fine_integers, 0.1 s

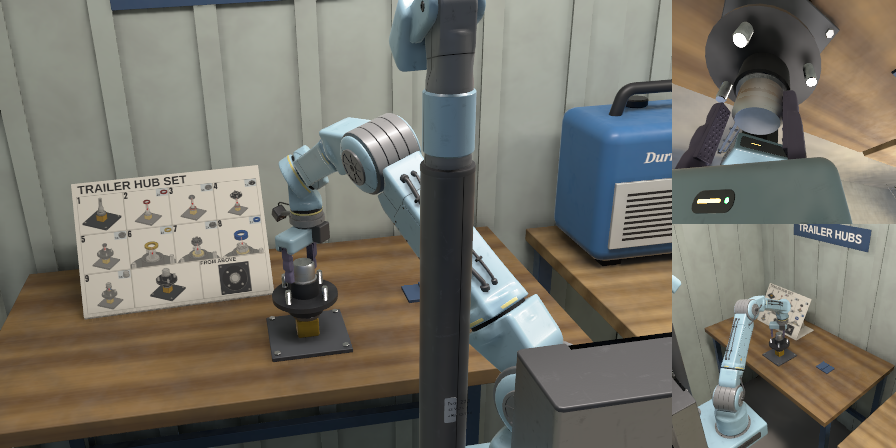R 602 254 157, 0 -1 -100, 71 -71 0, 59. Base. Camera -688 385 791, 91 -13 -39, -16 -99 -4
60160,25431,15690,28986,11963,-37,5888,0,0,0

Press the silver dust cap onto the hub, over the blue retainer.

60311,25337,18209,28997,11965,-22,5888,7,0,-3
